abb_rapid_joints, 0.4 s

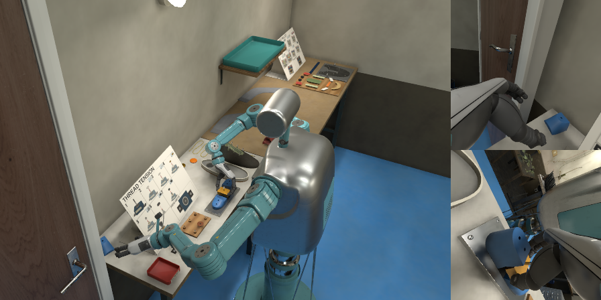R joints 85 36 -103 97 124 -71 -139, 359 -93 56, 2 45 -89, -100 3 -1, 48, tips 15 14 124, 21 77 125, 4 78 125. L joints 56 80 -78 115 -2 -56 165, 540 441 127, 76 -25 -60, -34 -94 -3, 78, tips 15 0 124, 21 -93 126, 4 -93 125. Torso joints 297. Base. Camera -251 1302 1405, 32 -74 -59, -91 -41 2
T_ROB_R: MoveAbsJ [85.3,36.0,-103.3,97.1,123.7,-71.3,-138.8], vmax, fine, tool0;
T_ROB_R: g_MoveTo 48.1;
T_ROB_R: Set_thumb [15.3,14.1,124.4];
T_ROB_R: Set_index [21.5,76.8,125.3];
T_ROB_R: Set_middle [4.5,77.6,125.4];
T_ROB_L: MoveAbsJ [55.6,79.6,-77.6,115.0,-1.6,-56.5,164.9], vmax, fine, tool0;
T_ROB_L: g_MoveTo 78.4;
T_ROB_L: Set_thumb [15.3,0.0,124.4];
T_ROB_L: Set_index [21.2,-93.3,125.6];
T_ROB_L: Set_middle [4.0,-93.4,125.3];
Set_torso [296.7];
Set_base [0.0,0.0,0.0];

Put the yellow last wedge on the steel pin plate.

T_ROB_R: MoveAbsJ [84.1,35.6,-103.4,96.1,122.9,-70.8,-139.6], vmax, fine, tool0;
T_ROB_R: g_MoveTo 33.6;
T_ROB_R: Set_thumb [17.1,40.9,118.9];
T_ROB_R: Set_index [20.9,59.2,121.5];
T_ROB_R: Set_middle [4.5,66.8,122.6];
T_ROB_L: g_MoveTo 78.3;
T_ROB_L: Set_thumb [15.3,-0.4,124.5];
T_ROB_L: Set_index [21.2,-93.1,125.5];
T_ROB_L: Set_middle [4.1,-93.1,125.3];
